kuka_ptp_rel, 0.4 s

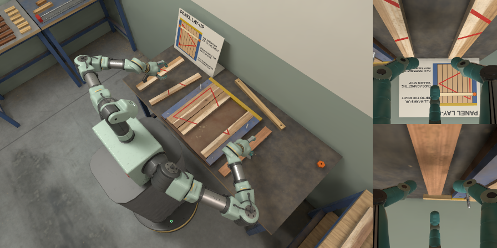R joints 46 61 -62 127 54 -86 30, 518 -292 922, 67 0 -74, 37 87 33, 66, tips 0 -41 146, 36 20 146, -36 20 147. L joints 75 86 -89 127 61 -60 13, 481 419 987, 68 0 -73, -36 87 -34, 58, tips 0 38 147, 32 -19 147, -32 -18 147. Torso joints 405. Base. Camera -12 -516 2163, 26 40 -88, 75 -66 -8

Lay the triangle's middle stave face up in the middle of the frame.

R: PTP_REL {A1 -3.38, A2 -0.82, A3 -0.66, A4 -2.39, A5 -5.15, A6 4.17, A7 -0.78}
R: GRIP(66.7)
L: GRIP(57.8)
